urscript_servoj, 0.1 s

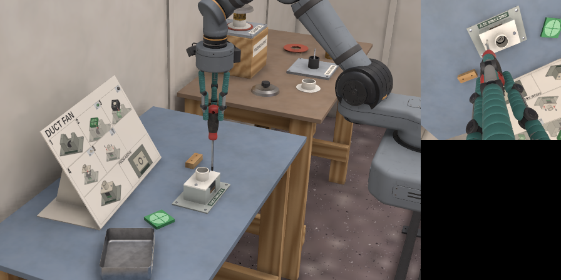R joints -2 13 37 86 -18 66 130, 626 -80 1067, 1 -1 -100, -35 94 -1, 31. Torso joints 875. Base. Camera 2 1384 1792, 35 -82 -45, -91 -40 2
servoj([-0.0293, 0.2280, 0.6461, 1.5036, -0.3220, 1.1554, 2.2706])
rq_move(193)
set_torso([0.875])
set_base([0.000, 0.000, 0.0000])

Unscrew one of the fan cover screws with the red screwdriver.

servoj([-0.0317, 0.2317, 0.6504, 1.5138, -0.3216, 1.1390, 2.2742])
rq_move(255)
